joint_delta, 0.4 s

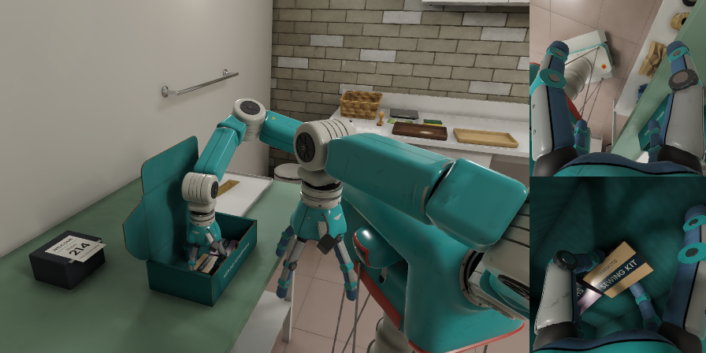R joints 110 52 -102 97 108 -71 95, 494 -178 16, -1 -3 -100, 83 -56 0, 46, tips 0 -28 123, 87 0 116, 0 31 123, -86 0 116. L joints 134 68 -89 117 -50 88 104, 351 170 225, 1 0 -100, 87 50 1, 126, tips 0 73 123, 73 0 123, 0 -73 123, -73 0 123. Torso joints 270. Base. Camera 557 637 605, -23 -89 -40, -97 25 2

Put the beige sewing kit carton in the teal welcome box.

R503501502498503496498503t500498500i500500500m500502500r500500500 B500500500
